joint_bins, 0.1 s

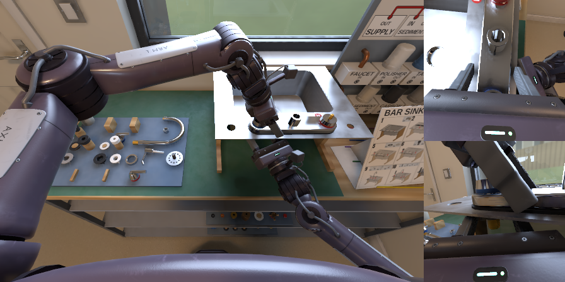R joints -14 44 -30 118 23 10 30, 510 -142 201, 89 42 19, 43 -90 0, 57. L joints 95 5 -90 76 -57 14 78, 501 -194 238, 0 -57 -82, -100 -1 0, 72. Torso joints 762. Base. Head 0 53. Camera 129 -2 645, 60 0 -80, 0 -100 0

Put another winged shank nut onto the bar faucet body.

127 129 128 129 129 128 128 133 129 128 128 128 127 128 128 166 128 128 128 128 128 128
